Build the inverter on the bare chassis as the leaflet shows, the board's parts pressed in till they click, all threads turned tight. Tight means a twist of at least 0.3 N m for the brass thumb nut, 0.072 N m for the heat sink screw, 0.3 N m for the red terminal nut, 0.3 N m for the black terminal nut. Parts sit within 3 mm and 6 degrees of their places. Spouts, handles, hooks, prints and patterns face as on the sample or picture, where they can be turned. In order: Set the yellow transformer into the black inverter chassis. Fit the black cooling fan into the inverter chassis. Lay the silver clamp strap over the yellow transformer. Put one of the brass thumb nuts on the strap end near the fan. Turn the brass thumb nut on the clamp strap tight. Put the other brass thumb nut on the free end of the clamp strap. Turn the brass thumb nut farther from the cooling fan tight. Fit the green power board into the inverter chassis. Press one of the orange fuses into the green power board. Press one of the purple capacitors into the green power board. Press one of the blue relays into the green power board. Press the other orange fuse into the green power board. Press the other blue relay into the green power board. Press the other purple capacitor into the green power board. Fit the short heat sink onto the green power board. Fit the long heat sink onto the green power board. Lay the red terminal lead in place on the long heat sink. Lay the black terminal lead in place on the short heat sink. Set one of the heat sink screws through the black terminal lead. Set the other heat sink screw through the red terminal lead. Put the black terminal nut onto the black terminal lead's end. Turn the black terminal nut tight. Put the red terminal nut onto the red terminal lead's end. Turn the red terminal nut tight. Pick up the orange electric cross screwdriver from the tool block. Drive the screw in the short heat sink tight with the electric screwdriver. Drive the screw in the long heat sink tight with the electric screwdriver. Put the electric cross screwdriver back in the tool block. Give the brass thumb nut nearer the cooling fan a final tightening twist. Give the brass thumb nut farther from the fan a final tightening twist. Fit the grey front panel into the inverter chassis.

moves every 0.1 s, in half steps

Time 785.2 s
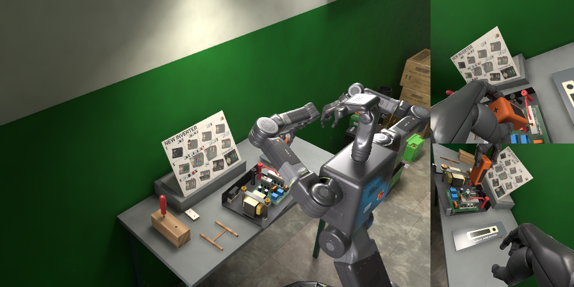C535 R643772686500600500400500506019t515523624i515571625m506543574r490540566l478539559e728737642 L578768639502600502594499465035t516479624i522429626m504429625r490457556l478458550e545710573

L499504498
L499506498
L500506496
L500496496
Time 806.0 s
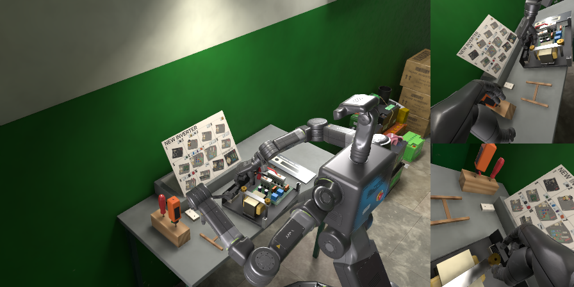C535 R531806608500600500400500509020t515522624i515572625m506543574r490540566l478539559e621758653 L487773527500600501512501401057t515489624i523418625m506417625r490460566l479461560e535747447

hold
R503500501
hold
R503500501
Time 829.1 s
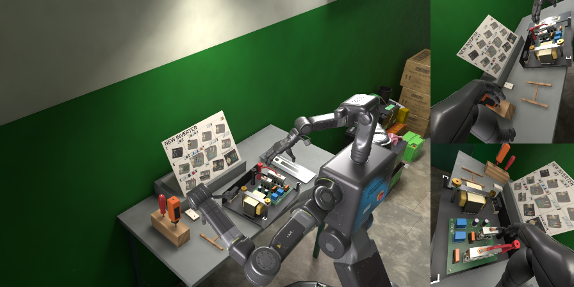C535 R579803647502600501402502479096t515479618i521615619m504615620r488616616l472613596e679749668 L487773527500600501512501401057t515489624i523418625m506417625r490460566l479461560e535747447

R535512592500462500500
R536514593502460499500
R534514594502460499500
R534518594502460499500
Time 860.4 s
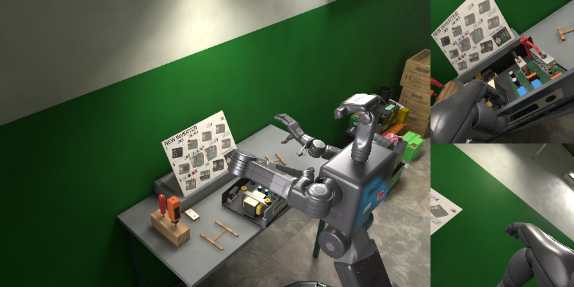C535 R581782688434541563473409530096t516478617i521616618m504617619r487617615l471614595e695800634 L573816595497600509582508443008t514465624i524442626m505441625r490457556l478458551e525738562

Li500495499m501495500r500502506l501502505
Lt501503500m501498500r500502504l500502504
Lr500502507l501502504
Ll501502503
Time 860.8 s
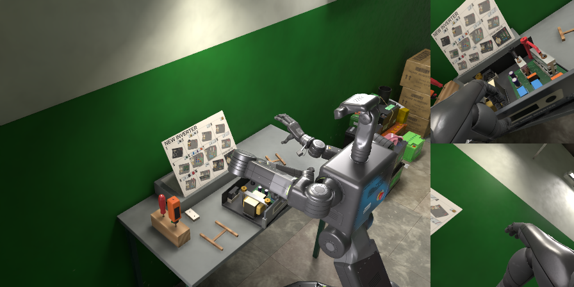C535 R581782688434541563473409530096t516478617i521616618m504617619r487617615l471614595e695800634 L573816595497600509582508443019t515470624i524437625m506436625r490459560l478460555e525738562

Lr500501505
Lt500499500l500500502
hold
hold
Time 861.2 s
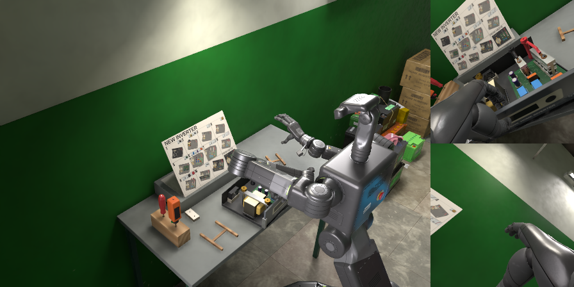C535 R581782688434541563473409530096t516478617i521616618m504617619r487617615l471614595e695800634 L573816595497600509582508443018t515470624i524437625m506436625r490460566l479462558e525738562

L498474497l500499501
L498446497
L494422494e487444480
L487410491497500499500e485430469
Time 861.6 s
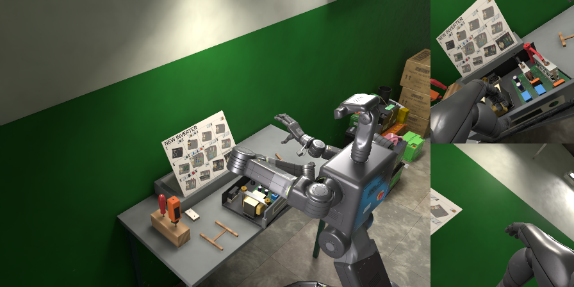C535 R581782688434541563473409530096t516478617i521616618m504617619r487617615l471614595e695800634 L572806595497600509582508443018t515469624i524437625m506436625r490460566l479461559e523732559

L471406485494500499500e474426445
L458410479492500498500e469430425
L452420474491500497500e467438412
L453428475491500497500e469452411
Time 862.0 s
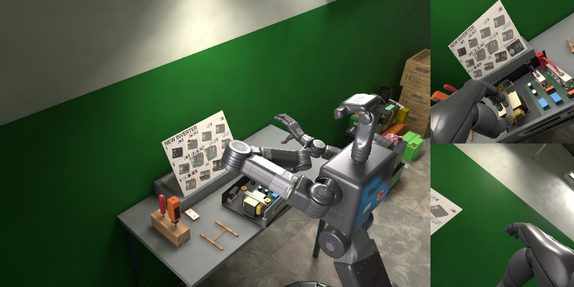C535 R581782688434540563473409530096t516478617i521616618m504617619r487617615l471614595e695800634 L566789592498600505582504443018t515469624i524437625m506436625r490460566l479461559e517717544

L462444482493502497500e480470428
L472462487e488480448
L486480493497500499500e495490474
hold
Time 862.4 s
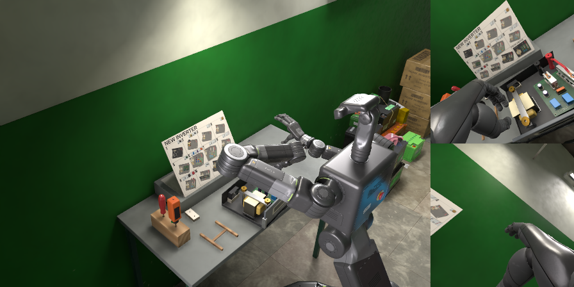C535 R581781688434540563473409530096t516478617i521616618m504617619r487617615l471614595e695800634 L558778588500600500581500442018t515469624i524437625m506436625r490460566l479461559e514712532

hold
hold
hold
hold
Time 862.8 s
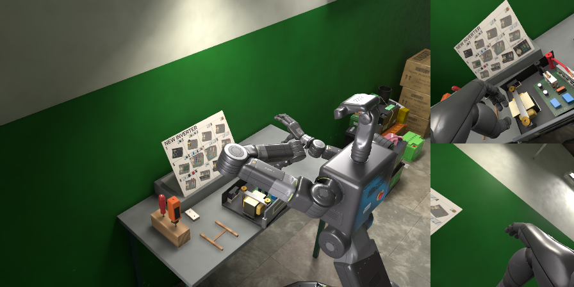C535 R581782688434541563473409530096t516478617i521616618m504617619r487617615l471614595e695800634 L558778588500600500582500442018t515469624i524437625m506436625r490460566l479461559e514712533

L501500497
hold
hold
hold
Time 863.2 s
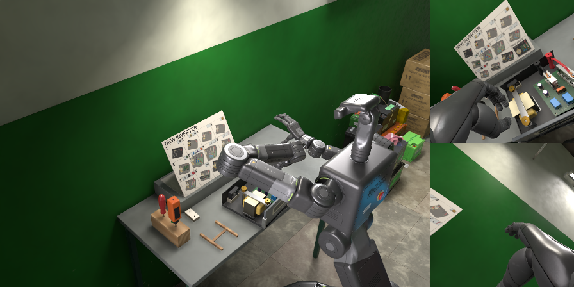C535 R581781688434540563473409530096t516478617i521616618m504617619r487617615l471614595e695800634 L559778588500600500582500442018t515469624i524437625m506436625r490460566l479461559e514712533

hold
hold
hold
hold
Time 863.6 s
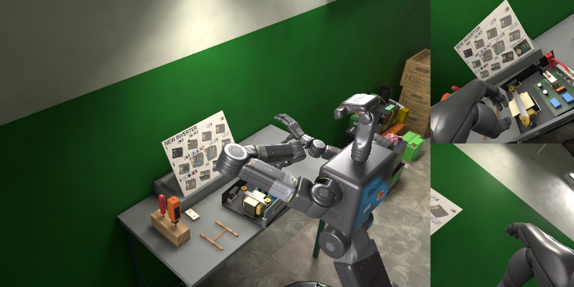C535 R581781688434540563473409530096t516478617i521616618m504617619r487617615l471614595e695800634 L559778588500600500582500442018t515469624i524437625m506436625r490460566l479461559e514712533

done
